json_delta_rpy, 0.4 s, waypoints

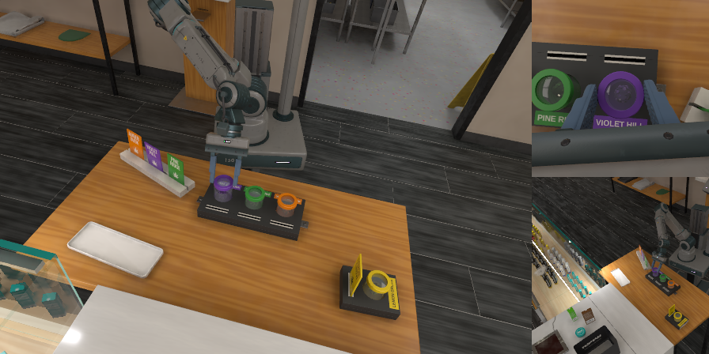R 467 -81 91, 51 -8 -86, -13 -99 1, 52. Camera 1151 -70 748, -72 11 -68, 5 99 10

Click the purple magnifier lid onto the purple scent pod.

{"arm": {"position": {"x": -0.8, "y": 0.0, "z": -3.5}, "grip": 0.38}}
